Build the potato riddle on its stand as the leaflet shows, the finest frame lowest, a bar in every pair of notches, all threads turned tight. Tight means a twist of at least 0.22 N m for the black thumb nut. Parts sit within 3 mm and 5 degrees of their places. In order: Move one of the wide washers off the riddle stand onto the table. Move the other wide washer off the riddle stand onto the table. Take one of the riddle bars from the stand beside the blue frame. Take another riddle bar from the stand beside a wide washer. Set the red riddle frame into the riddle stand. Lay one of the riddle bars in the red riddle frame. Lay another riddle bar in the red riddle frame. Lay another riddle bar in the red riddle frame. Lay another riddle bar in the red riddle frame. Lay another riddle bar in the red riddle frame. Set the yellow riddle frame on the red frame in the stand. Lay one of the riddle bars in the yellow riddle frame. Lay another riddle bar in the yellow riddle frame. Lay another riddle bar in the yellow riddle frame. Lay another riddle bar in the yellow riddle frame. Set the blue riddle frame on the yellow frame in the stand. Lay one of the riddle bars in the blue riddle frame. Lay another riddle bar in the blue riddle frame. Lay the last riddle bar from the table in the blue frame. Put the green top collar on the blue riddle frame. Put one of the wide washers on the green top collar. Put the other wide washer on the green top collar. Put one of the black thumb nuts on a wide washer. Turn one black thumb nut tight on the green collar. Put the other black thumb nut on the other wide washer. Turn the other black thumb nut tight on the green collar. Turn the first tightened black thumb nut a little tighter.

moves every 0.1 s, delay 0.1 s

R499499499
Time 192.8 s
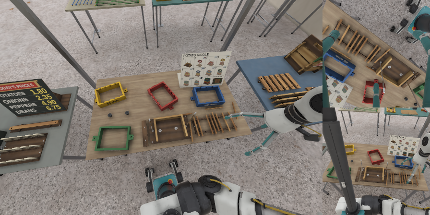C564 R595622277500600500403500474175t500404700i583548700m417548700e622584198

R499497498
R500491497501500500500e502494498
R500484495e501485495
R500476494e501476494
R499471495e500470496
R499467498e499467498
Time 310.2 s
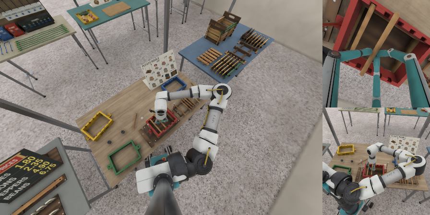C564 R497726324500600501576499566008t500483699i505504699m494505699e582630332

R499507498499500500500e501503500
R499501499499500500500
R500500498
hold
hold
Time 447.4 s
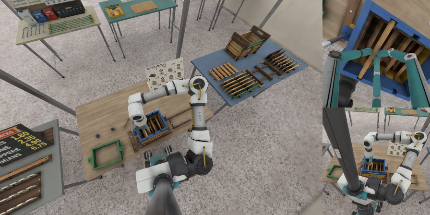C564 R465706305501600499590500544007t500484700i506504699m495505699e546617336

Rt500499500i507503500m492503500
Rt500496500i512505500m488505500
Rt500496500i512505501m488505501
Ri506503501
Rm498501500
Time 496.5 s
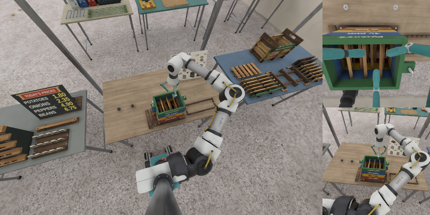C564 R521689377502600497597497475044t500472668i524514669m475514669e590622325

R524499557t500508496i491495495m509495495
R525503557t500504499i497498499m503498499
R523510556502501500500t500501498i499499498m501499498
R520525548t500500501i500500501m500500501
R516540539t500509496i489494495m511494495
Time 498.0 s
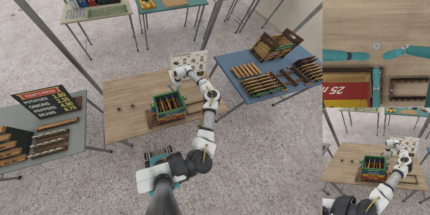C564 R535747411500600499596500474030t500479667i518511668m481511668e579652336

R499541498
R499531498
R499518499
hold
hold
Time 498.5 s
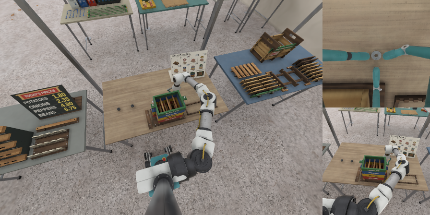C564 R535761411500600500596500474030t500479667i518511668m481511668e577659336

hold
R500506498500501502500
R501513497500501504500
R501516497
R500512498501500502500
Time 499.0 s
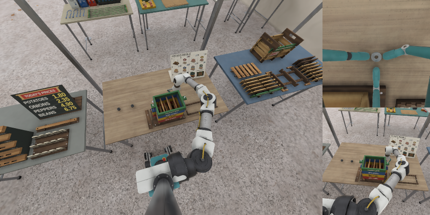C564 R536764410497600500596503473030t500479667i518511668m481511668e578661335

R499508498
R499505498
hold
hold
hold
Rt500505500i496497500m504497500
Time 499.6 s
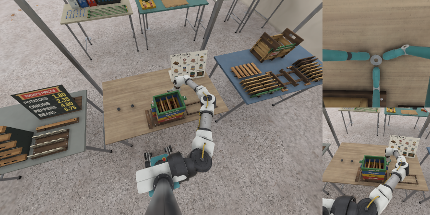C564 R535767411496600501596504473030t500479667i518511667m481511667e578663336

hold
Rt500505500i496498500m504498500
Rt500504500i496498500m504498500
Rt500504501i496498501m504498501
Rt500504501i496498501m504498501
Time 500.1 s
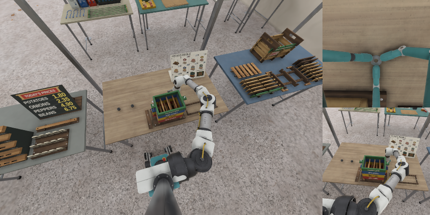C564 R535767411496600501596504473017t500486667i513508667m486508667e578663336

Rt500505500i501500500m500501500
R500501499t500502499i497498498m503498498
Rt500504497i494496496m506496496
Ri492496496m507495496
Rt500505497i492496496m508495496
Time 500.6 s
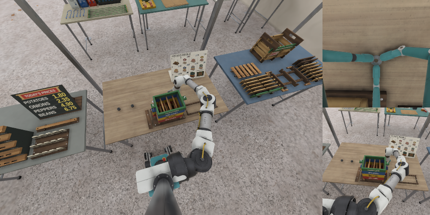C564 R535767411496600501596504473016t500487667i513507668m486508668e578663336

Ri491496496m509495496
hold
Rt500507496i490495495m510494495
Ri489494494m511494494
Rt500508495m512494494
R500494498t500509495i488494493m513493493
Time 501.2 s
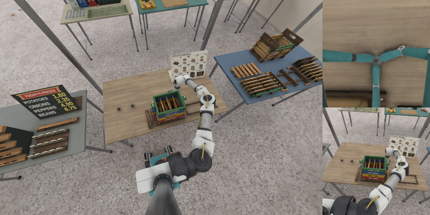C564 R536767411496600501596504473016t500487667i513507667m486508667e578663336

R500483498
R504469495t500510494i486493492m514492492e509483499
R511457490e519476495
R520452482t500511493i485492491m516491491e530473489
R526449477e537472483
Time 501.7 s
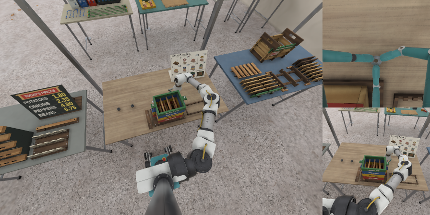C564 R539755408497600501596504473016t500487667i513508667m486508667e585655333

R529449474499500499500t500512493i484491490m518491490
R530448473
R529448472t500513492i483490489m518490489
R529448472
R527448471499500499500
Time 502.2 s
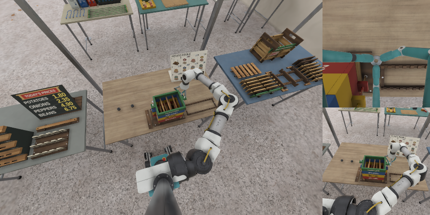C564 R552733397497600501596503473016t500488666i513508667m486508667e603644322

R526448471
R521447469
R515446467499500499500
R506446465e517485479
R495447463499500498500
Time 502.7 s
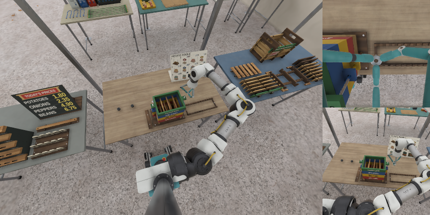C564 R560710384498600501596502473016t500488666i513508667m486508667e614638310

R484450462
R475454462
R471459464
R471464467
R476475473499500499500
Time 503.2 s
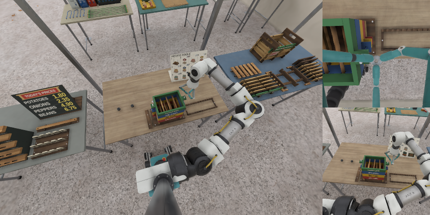C564 R551690368500600501596501473016t500488666i513508667m486508667e616631307

R484491482
R491502490
hold
hold
R499499498
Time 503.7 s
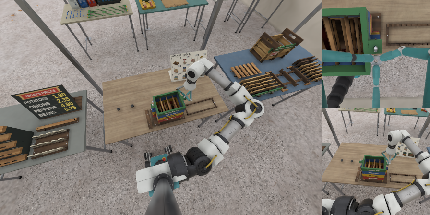C564 R547689364500600500596500473016t500488666i513508667m486508667e615630308

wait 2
R498505504
R497511509
R497513509
R497511505t500512493i482491489m519491489
R498507500
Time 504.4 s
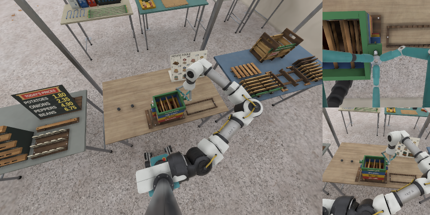C564 R547693366500600500596500473016t500488666i513508667m486508667e614631309

R499505498
R499504498
R499503499
R499503499
R499503499
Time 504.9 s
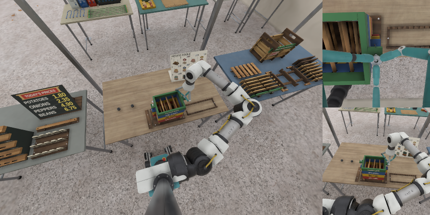C564 R547695366500600500596500473016t500488666i513508667m486508667e614632309

hold
hold
hold
R499502498
R499506498
R500508498e502501498
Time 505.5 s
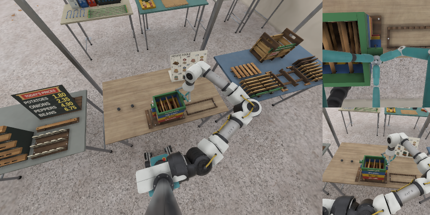C564 R547697366500600500596500473016t500488666i513508667m486508667e614633309

R500508499
R499506499
R499505499
hold
hold
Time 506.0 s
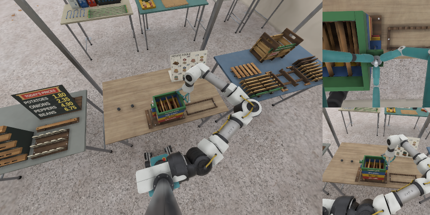C564 R547700366500600500596500473016t500488666i513508667m486508667e614633309

hold
Rt500506497i490495495m510495495
Rt500501500i499500500m501500500
Rt500499500i501500500m499500500
Rt500498500i502501500m498501500
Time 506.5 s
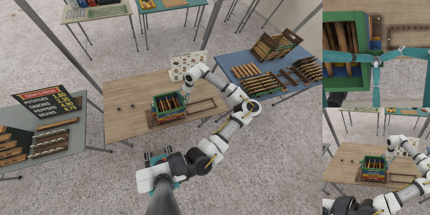C564 R547700366500600500596500473018t500487666i514508668m485508667e614633309

Rt500497500
Rt500496500i503502500m497502500
Rt500492500i506503500m495503500
Rt500494501
Ri503501500
Rt500498501
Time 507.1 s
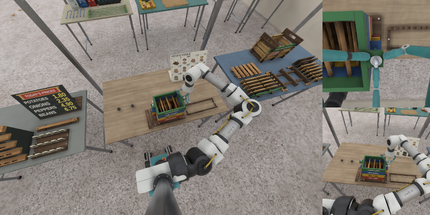C564 R547700366500600500596500473031t500479667i520511667m480512667e614633309

R499493499t500498501i499500500m501499500
R499482498
R494474500500502500500
R485473503500504500500
R477479506500506500500t500501500
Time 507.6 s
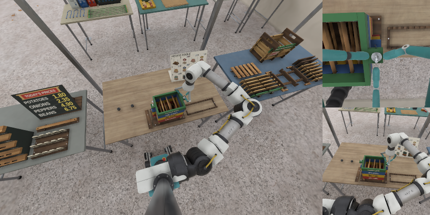C564 R545694367500600500596500471031t500477668i519511667m481511667e613631310

R473488507500505500500
R477495506500504500500
hold
hold
hold
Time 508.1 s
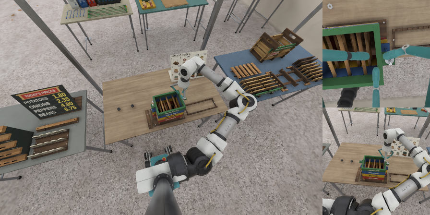C564 R537691369500600500594500466031t500478667i519511667m481511667e607628315

hold
hold
B501501500
B506507501
B514518502
B524530502
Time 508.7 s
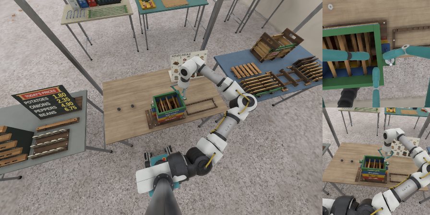C564 R536691370499600500594501466031t500478667i519511667m481511667e603628316

B531540503
R492497498 B535544504
B534543504
B530536503
B522526502
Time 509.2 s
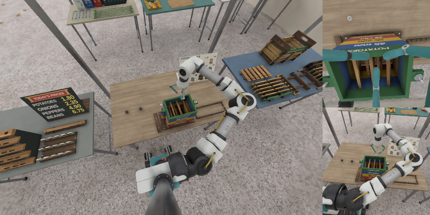C564 R536691369501600500594500466031t500478667i519511667m481511667e605627316

B512513502
hold
hold
hold
hold
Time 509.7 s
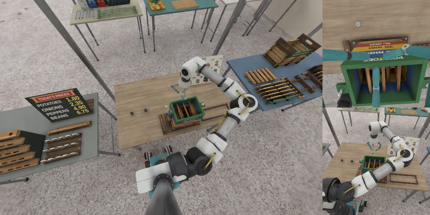C564 R539691370500600500594500466031t500478667i519511667m481511667e609629315

hold
hold
hold
hold
hold
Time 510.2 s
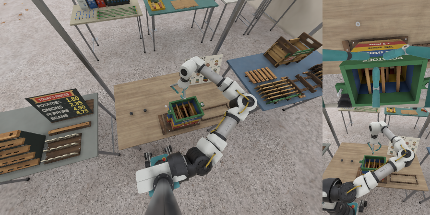C564 R537691369500600500594500466031t500478667i519511667m481511667e607628315

R500500500
R499506508
R498515519500501500500
R498525532500502500500
R497533540500504500500
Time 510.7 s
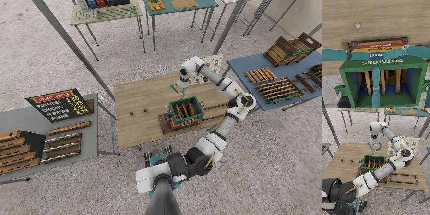C564 R537694374500600500594500466031t500478667i519511667m481511667e604629318

R496540544501504500500
R493546543501505500500
R488552536501505500500e475519522
R482556528501506500500e473520521
R477558516502506500500
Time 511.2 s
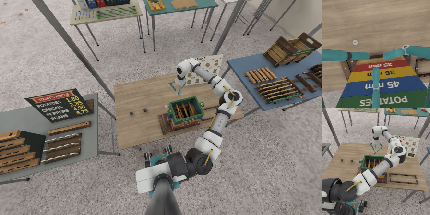C564 R534714392500600499591500459031t500478667i519511667m481511667e593636327

R473558506502507500500
R470557493501506500500
R467555482501506500500
R465550472501505500500
R465545465501505500500
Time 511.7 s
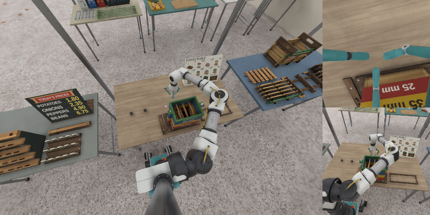C564 R522740392500600499587499451031t500478667i519511667m481511667e585647333

R469540465501504500500e490513505
R474536468500504501500
R483532478
R491527488
R496517495500500500500
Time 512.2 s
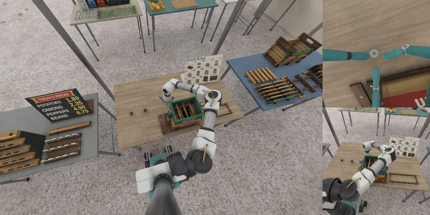C564 R511758379500600500584500446031t500478667i519511667m481511667e581652335

R499508498
hold
hold
hold
R500505500502500502500
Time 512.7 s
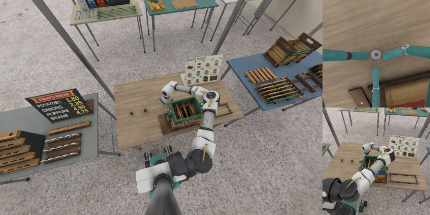C564 R510761379500600500584500446031t500478667i519511667m481511667e580653336

R500512500502500503500
R501515500502500503500
R500513499
R499508499
R499505499
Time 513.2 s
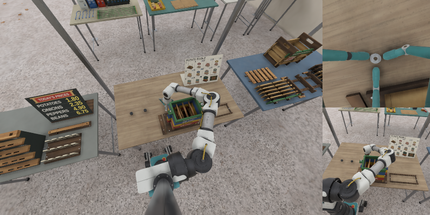C564 R510766379497600502584504446031t500478667i519511667m481511667e582656335

hold
hold
hold
Rt500505500i496497500m504498500
hold
Rt500505500i496497500m504498500
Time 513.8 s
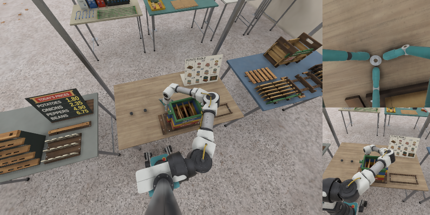C564 R510767380497600502584504446025t500481667i517510667m483510667e581657335

Rt500505500i496498500m504498500
Rt500505500i496498500m504498500
Rt500505500i496498500m504498500
Rt500505500i500500499m500500499
Rt500502499i496498498m504498498
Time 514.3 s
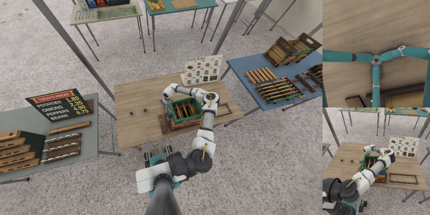C564 R510767380497600502584504446016t500488668i513508668m486508668e581657335

Rt500507495i490494494m510494494
Rt500511492i484491490m516490490
Rt500512492i483490489m518490489
hold
hold
R499489499
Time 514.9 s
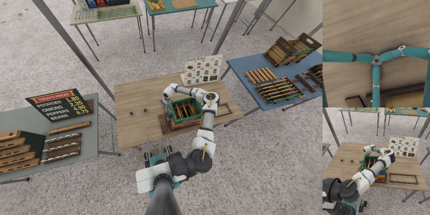C564 R510767380497600502584504446016t500488667i514508667m486508667e581657335

R499476498
R497460496
R495449492
R493442489500500499500e507472496
R492439487e505470496
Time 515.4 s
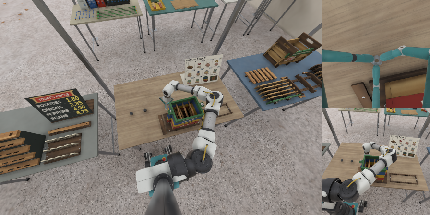C564 R509751378497600502584504446016t500488667i514508667m486508667e584649334

R492438486e505470495
R492437486499500499500i482491490e504473495
R492437485e503474495
R491437485e502474494
R491437484499500499500e501474494
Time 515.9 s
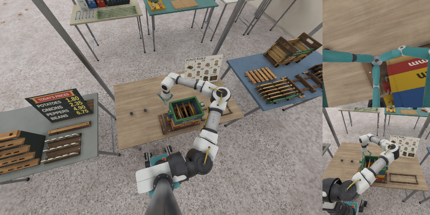C564 R506723371498600502584503446016t500488666i514508667m486508668e586635331

R492437484e499474494
R493437482499500499500
R494439479
R496441475499500499500
R499445469499500499500
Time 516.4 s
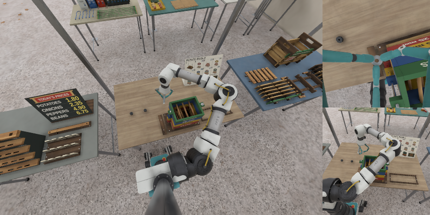C564 R503697364498600501584502446016t500488666i514508667m486508668e586624328

R506458460
R514472451499500499500e522489483
R521487445e530495480
R524494443499500499500e532500479
R523499447e531506481
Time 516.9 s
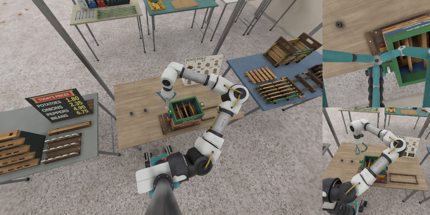C564 R510685343499600501584501446016t500488666i514508667m486508668e596619321

R520501455e527507483
R514507469e519507488
R508511481
R503511491i482492490m518491489
hold
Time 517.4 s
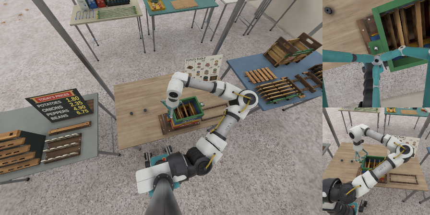C564 R516689331500600501584501446016t500489666i514508667m486508668e603621316

hold
hold
R498504505
R497510511
R497513510
R498511505
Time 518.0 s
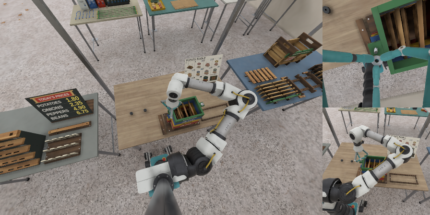C564 R516691333500600500584500446016t500489666i514508667m486508668e602623317

R498507500
R499505498
R499504499
R499503499
R499503499
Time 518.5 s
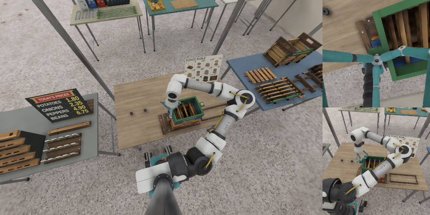C564 R515695334500600500584500446016t500489666i514508667m486508668e602624318

R499503498
hold
hold
hold
R499503499
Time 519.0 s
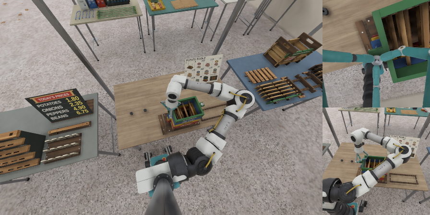C564 R515696334500600500584500446016t500489666i514508667m486508668e602624318

R499506499t500511494i481492490m519491489
R500509499
R499508499
R499507499
R499505499
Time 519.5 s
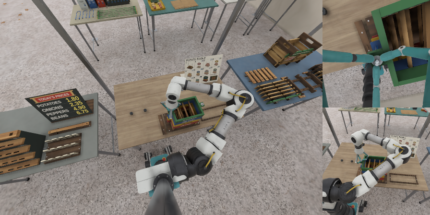C564 R515700334500600500584500446016t500489666i514508668m486508668e602626318

hold
hold
hold
Rt500506497i490496495m510496495
Rt500500499i499500500m501500500
Rt500499500i501500500m499500500
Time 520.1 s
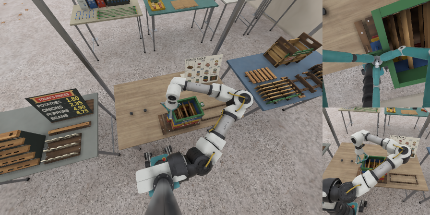C564 R515700334500600500584500446016t500489666i514508668m486508668e602626319

Rt500498500i502501500m498501500
Rt500497500
Rt500494500i503502500m496502500
Rt500489501i508504500m491505500
Rt500489501i508505500m491505500
hold
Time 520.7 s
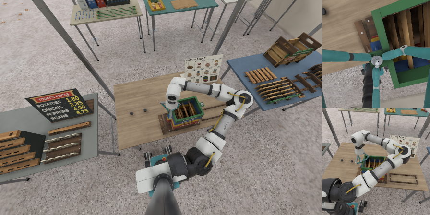C564 R515700334500600500584500446033t500478667i520511668m479512668e603626319

Rm497502500
R499492498m501500500
R499480498i501500500m502499500
R492477500500496500500i500499500
R480486503500491500500e484490508
